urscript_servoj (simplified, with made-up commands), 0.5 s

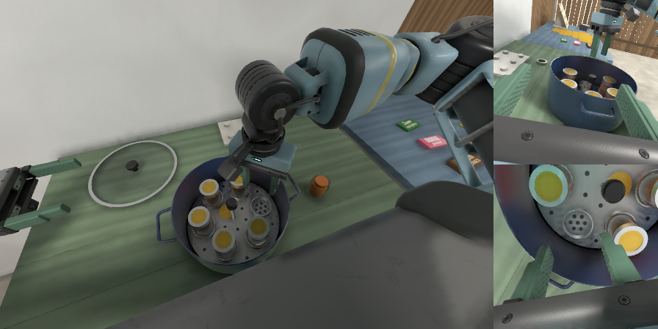R joints 128 37 -94 126 -79 87 -48, 373 -125 168, -4 0 -100, 69 72 -3, 53. L joints 81 71 -65 101 -9 61 -98, 464 231 224, 1 -100 0, -100 -1 -1, 95. Torso joints 405. Base. Camera 185 -26 504, 58 -21 -78, -34 -94 0
right: servoj([2.2303, 0.6533, -1.6460, 2.1983, -1.3806, 1.5170, -0.8419])
right: rq_move(132)
left: servoj([1.4119, 1.2387, -1.1366, 1.7647, -0.1579, 1.0662, -1.7179])
left: rq_move(35)
set_torso([0.405])
set_base([0.000, 0.000, 0.0000])

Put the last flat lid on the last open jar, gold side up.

right: servoj([2.1189, 0.4318, -1.5942, 1.9614, -1.3999, 1.5888, -1.7565])
left: servoj([1.4038, 1.2346, -1.1410, 1.7582, -0.1579, 1.0683, -1.7256])
set_torso([0.408])
